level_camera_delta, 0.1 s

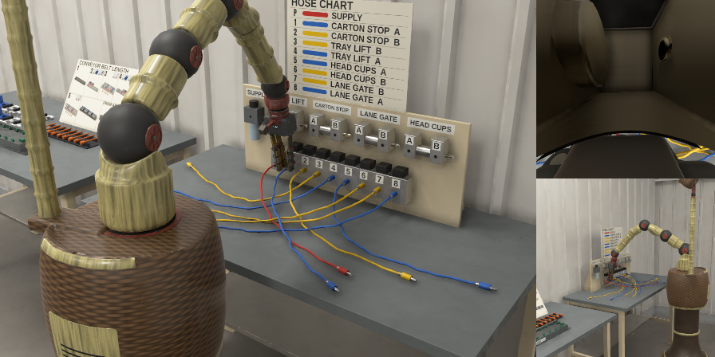R 45 713 1841, 12 98 15, 79 0 -61, 25. Base. Camera 805, -1 38 92, 100 2 0

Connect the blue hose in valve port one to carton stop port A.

R499499498500500500500 B500500500
